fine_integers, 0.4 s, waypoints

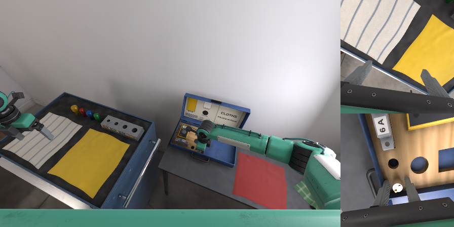R 535 -174 33, 1 0 -100, 93 -37 1, 33. L 441 545 322, 0 0 -100, 0 -100 0, 110. Base. Head 0 49. Camera 132 2 828, 65 0 -76, 0 -100 0
53516,-17386,3347,25959,17569,67,3277,44059,54475,32183,31403,10,-39,11000,0,0,0,16,8602

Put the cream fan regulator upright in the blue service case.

53508,-17401,4257,25936,17729,-57,2641,44093,54507,32142,31411,9,-20,11000,27,54,2,38,8587
